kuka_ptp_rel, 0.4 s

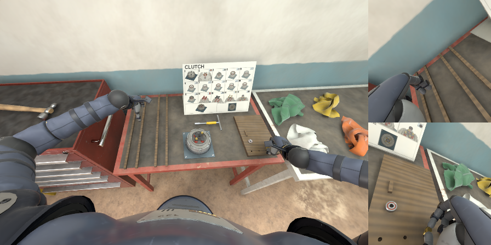R joints 67 77 -115 111 5 -43 110, 446 -403 836, 9 6 -99, 93 -36 7, 1, tips 18 34 106, 19 56 108, 7 43 68, -10 41 61, -21 40 55. L joints 45 54 -59 106 33 -68 60, 560 276 928, 0 0 -100, -99 -15 0, 84, tips 15 3 125, 24 -97 126, 6 -97 125, -10 -40 66, -22 -39 60. Torso joints 774. Base. Camera 123 5 1475, 58 5 -82, 8 -100 0

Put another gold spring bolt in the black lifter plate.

R: PTP_REL {A1 8.41, A2 -0.20, A3 -0.11, A4 11.17, A5 9.11, A6 -11.80, A7 -5.30}
R: GRIP(0.0)
L: PTP_REL {A1 0.04, A2 -0.08, A3 -0.02, A4 -0.09, A5 0.00, A6 -0.03, A7 -0.03}
L: GRIP(84.0)
